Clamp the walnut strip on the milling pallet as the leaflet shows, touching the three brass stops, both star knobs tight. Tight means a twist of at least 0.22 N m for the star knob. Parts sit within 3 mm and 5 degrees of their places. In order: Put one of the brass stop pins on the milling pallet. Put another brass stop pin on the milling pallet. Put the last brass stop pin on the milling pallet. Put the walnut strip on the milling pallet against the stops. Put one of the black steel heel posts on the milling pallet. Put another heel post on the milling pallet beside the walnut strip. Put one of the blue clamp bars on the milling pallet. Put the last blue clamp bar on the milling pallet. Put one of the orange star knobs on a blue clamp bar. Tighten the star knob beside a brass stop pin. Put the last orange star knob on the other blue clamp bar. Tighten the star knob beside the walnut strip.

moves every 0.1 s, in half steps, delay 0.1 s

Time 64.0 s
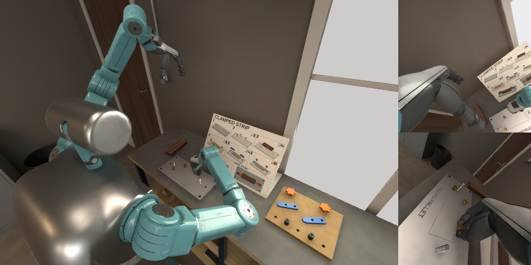C534 R485681418500600500446500584008t515535624i524557626m506557625e524647333 L471553425500600500441500419096t515512623i521394624m504394625e405553418

R500506500t501508498i499494498m500497499
Rt500503499i500498499m500499499
Rt500499500i500501500m500501500
Rt500499500i500502500m500501500
R500502500t500499500i500503500m500502500
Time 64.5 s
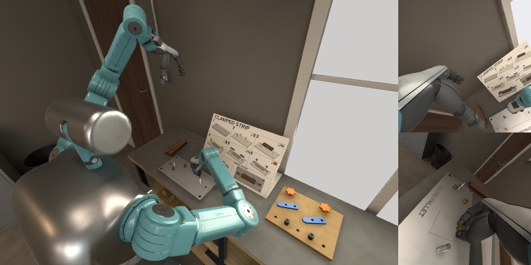C534 R485682418500600500446500584011t514533624i524558626m506559625e524647333 L471553425500600500441500419096t515512623i521394624m504394625e405553418

Rt500498500i500503500m500503500
Rt501494500i500508500m500506500
Rt501493500i500509500m500506501
Rt501493500i499509500
Ri499506499
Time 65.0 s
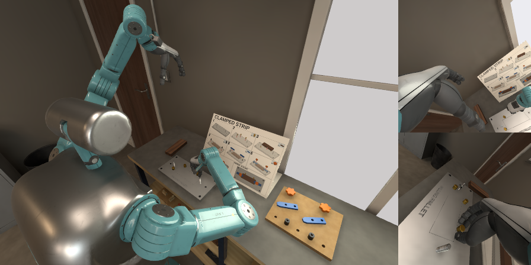C534 R485682418500600500446500584024t515527624i524567626m506565625e524647333 L471553425500600500441500419096t515512623i521394624m504394625e405553418

R500498500
R500490500i500499500
R502478499t500502500
R510468493t500503500i501497501e514480497
R523466484i500497500
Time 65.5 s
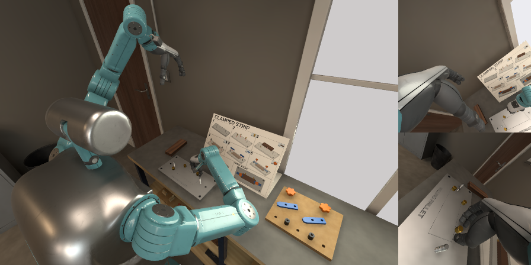C534 R486678418500600500446500584026t515526624i524568626m506566626e526645333 L471552425500600500441500419096t515512623i521394624m504394625e405553418

R545470466t500501500i500499500
R564476449t500499500i500501500m500502500
R575482441t500497500i500503500m500504500
R580486437
R582490436
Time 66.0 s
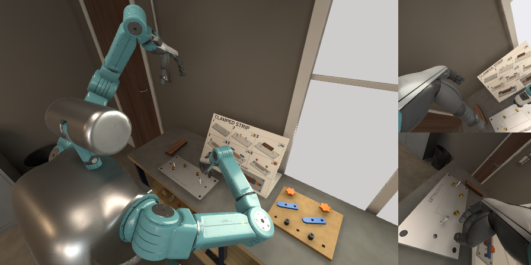C534 R502672405500600501446499584028t515525624i524569626m506569626e534640318 L471553425500600500441500419096t515512623i521394624m504394625e405553418

R582492436
R582494436
R582496436
R583496435
R584496436
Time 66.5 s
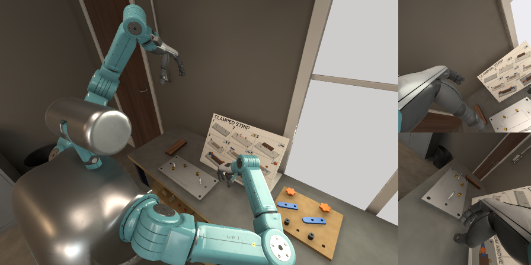C534 R524670388500600501446499584030t515524624i524569626m506570626e538634299 L471553425500600500441500419096t515512623i521394624m504394625e405553418

R582498436
R582500436
R583500435
R583500435
R582500436e501472470
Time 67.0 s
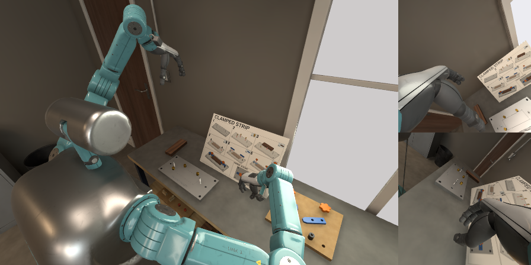C534 R546670371500600501446499584030t515524624i524569626m506570626e538627286 L471553425500600500441500419096t515512623i521394624m504394625e405553418

R582502436
R583502437
R582506436
R577506440
R568506445
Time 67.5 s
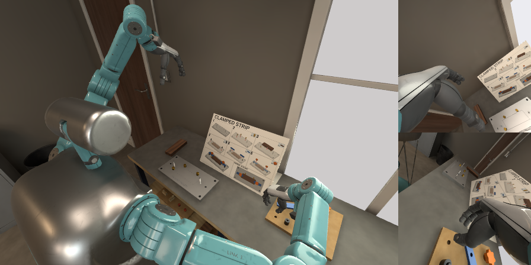C534 R568671354499600501446499584030t515524624i524569626m506570626e538623282 L471553425500600500441500419096t515512623i521394624m504394625e405553418

R553508459
R537510472
R518506486
R506502495
hold
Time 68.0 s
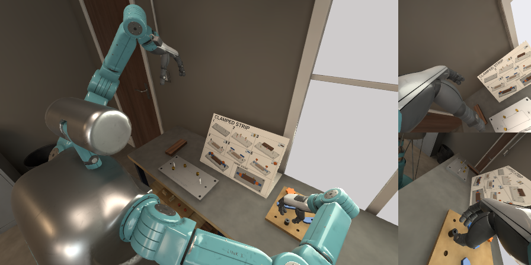C534 R576672348499600500446499584030t515524624i524569626m506570626e539624284 L471553425500600500441500419096t515512623i521394624m504394625e405553418

hold
hold
hold
Li501500500
Li502500500m501500500
Lm502500500
Li502500500
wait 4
L498510505500504500500t500495501i500508501m500506500e488502511
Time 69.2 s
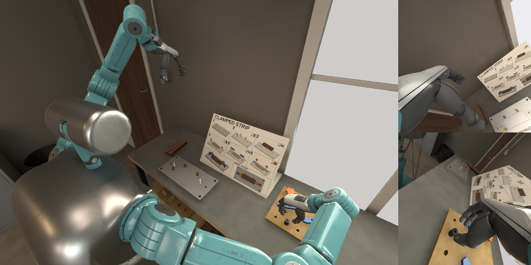C534 R576672347500600500446500584030t515524624i524569626m506570626e539624284 L471553425500600500441500419096t515512623i524395624m506394625e405553418

L495522512500508500500t500490501i500513501m500511500e474506524
L492536520500514500500t500492501i500507501m500512500e466514538
L490548525500518500500t500494500i500504500m500505500e459522548
L488566533500524500500t500495500i500502500m500504500e444530558
L484582540500530500500t500493501i500504500e439546565
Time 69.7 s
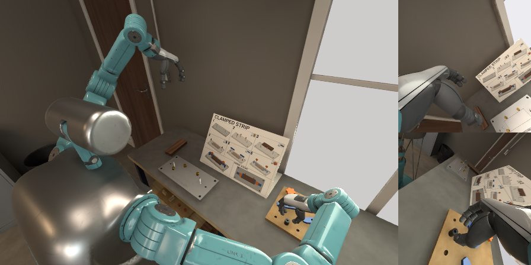C534 R576672347500600500446500584030t515524624i524569626m506570626e539624284 L470561429500600500433500426082t515502624i524405626m506405625e395558428

L483592545498536501500t500498500i500501500
L482596548498536501500t500494500i500502500m500503500
L482596548500536500500t500489500i500505500m500506500
L482596548499536498500t500501500i500500499m501500500
L482596548498536501500i500498500
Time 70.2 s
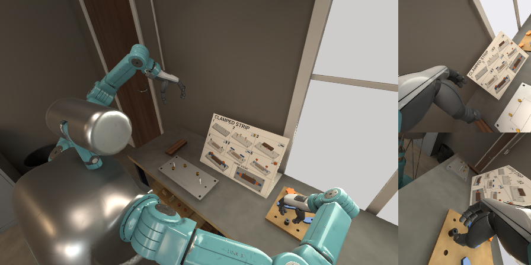C534 R576672347500600500446500584030t515524624i524569626m506570626e539624284 L465586441500600501413500451067t515492625i524410626m506410625e381577444

L484596547498536501500i500497500m500497500
L484596547500536500500
L482596548500536500500
L482596548500536500500
L482598548500536500500
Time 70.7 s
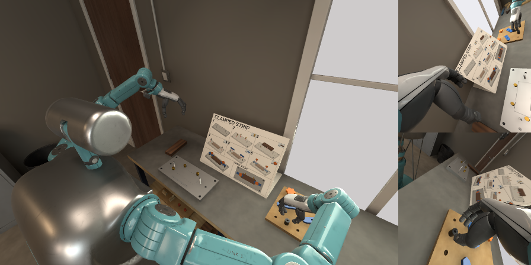C534 R576672347500600500446500584030t515524624i524569626m506570626e539624284 L460611454500600500402500482076t515498625i524408625m506408625e371597450

L483598545500536500500
L482596548500536500500
L484596547500536500500
L484596547500536500500
L483598545501536502500e510536497
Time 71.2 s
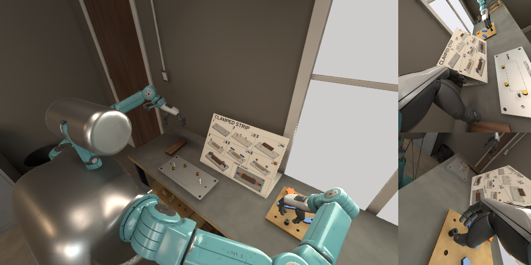C534 R576672347500600500446500584030t515524624i524569626m506570626e539624284 L456637466500600500401501515076t515498625i524408625m506408625e368612450

L481596546501536502500
L483596545502536499500
L483596545502536499500
L483592542500534500500
L486584539501530502500
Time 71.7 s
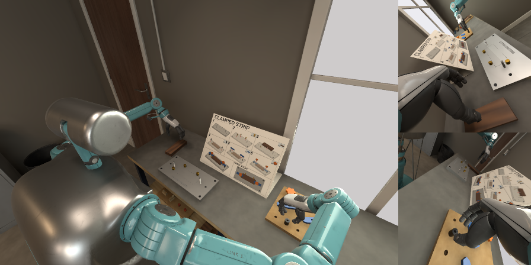C534 R576672347500600500446500584030t515524624i524569626m506570626e539624284 L451662478500600500411501546076t515498625i524408625m506408625e378621448

L490568528503522501500
L494548519503514501500
L497524511
hold
hold
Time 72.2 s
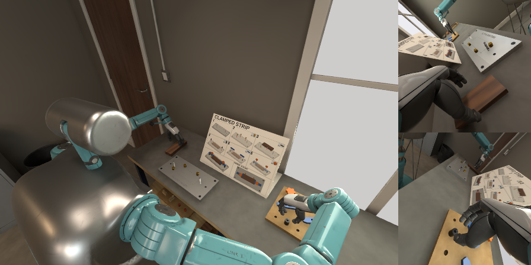C534 R576672347500600500446500584030t515524624i524569626m506570626e539624284 L449676483500600500419500558076t515498625i524408625m506408625e387622446

L498500501500500500500
hold
hold
L502516499
L500532500
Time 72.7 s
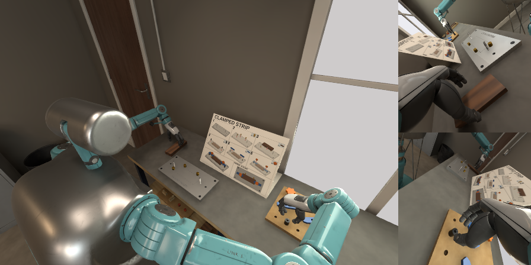C534 R576672347500600500446500584030t515524624i524569626m506570626e539624284 L449677483500600500419500558076t515498625i524408625m506408625e388623446

L500540500500502500500
L498536501
L500528500
L500520500
L500510500
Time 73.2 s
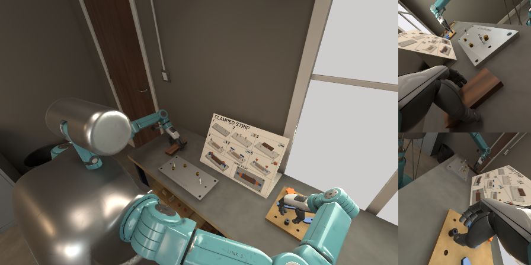C534 R576672347500600500446500584030t515524624i524569626m506570626e539624284 L449685484500600500419500559076t515498625i524408625m506408625e391625445

L500504500
hold
Lt500496500i500505500m500505500
hold
Lm500505500
Lt500496500i500505500m500505500
